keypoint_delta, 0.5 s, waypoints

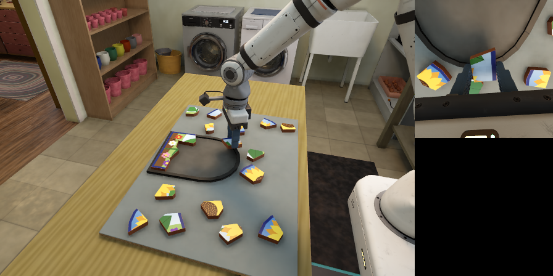R 76 473 624, 0 100 0, -17 0 99, 39. Camera 539, 0 60 80, 100 1 0

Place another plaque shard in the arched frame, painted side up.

R415510548480500506521500496
